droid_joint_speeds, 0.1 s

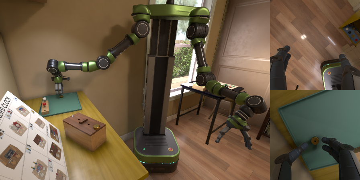R joints 75 44 48 -39 -92 -91, 187 -849 866, 2 1 -100, 96 26 2, 37, tips 0 -28 146, 12 26 147, -12 27 147. L joints 16 22 67 41 -100 58, 613 281 767, 22 -6 -97, -25 -97 0, 126, tips 0 75 145, 12 -74 147, -12 -74 147. Torso joints 615. Base. Camera 1159 -273 1258, -94 2 -34, 1 100 3

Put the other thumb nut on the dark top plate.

[0.00, 0.02, -0.18, 0.00, 0.13, 0.10, 0.71, 0.000, 0.000, 0.000, 0.000, 0.000, 0.000, 0.000, 0.000, 0.000, 0.00, 0.00, 0.00, 0.00, 0.00, 0.00, 0.00, 0.000, 0.000, 0.000, 0.000, 0.000, 0.000, 0.000, 0.000, 0.000, 0.000, 0.000, 0.000, 0.00]
